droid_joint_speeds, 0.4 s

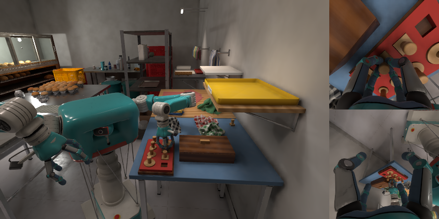R joints 130 76 -100 89 -42 80 81, 497 -239 210, 7 42 -91, -72 65 24, 100, tips 0 -57 123, 56 0 123, 0 56 123, -56 0 123. L joints 94 62 -63 119 -84 97 36, 432 193 50, 12 4 -99, 74 -67 6, 12, tips 0 12 122, 12 0 122, 0 -14 123, -14 0 122. Torso joints 244. Base. Camera 1018 -268 567, -73 57 -38, 62 78 -2

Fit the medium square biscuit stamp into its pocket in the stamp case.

[0.00, 0.00, 0.00, 0.00, 0.00, 0.00, 0.00, 0.21, 0.000, 0.000, 0.000, 0.000, 0.000, 0.000, 0.000, 0.000, 0.000, 0.000, 0.000, 0.000, -0.01, 0.00, 0.00, 0.00, -0.01, 0.00, 0.00, 0.91, 0.003, 0.028, 0.013, 0.030, 0.008, 0.015, 0.012, -0.053, 0.030, -0.050, 0.008, 0.027, 0.000, 0.000, 0.000, 0.000]
